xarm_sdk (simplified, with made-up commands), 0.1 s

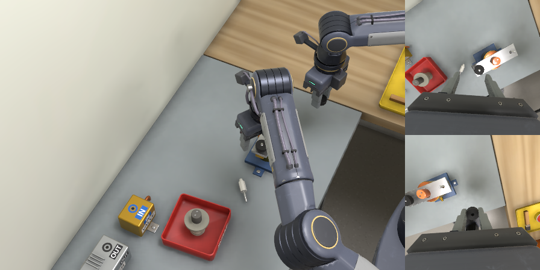R 385 -329 151, 1 0 -100, -43 -90 0, 27. L 499 -161 162, 11 -10 -99, -70 -71 -1, 60. Camera 349 628 1291, 20 -55 -81, -95 -30 -3
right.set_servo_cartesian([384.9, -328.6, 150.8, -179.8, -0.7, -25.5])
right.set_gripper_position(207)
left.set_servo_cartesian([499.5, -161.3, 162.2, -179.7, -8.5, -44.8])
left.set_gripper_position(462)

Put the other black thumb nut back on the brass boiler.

right.set_servo_cartesian([421.4, -311.8, 149.9, -179.5, -0.8, -21.3])
right.set_gripper_position(0)
left.set_servo_cartesian([506.3, -135.7, 166.9, -180.0, -17.6, -40.7])
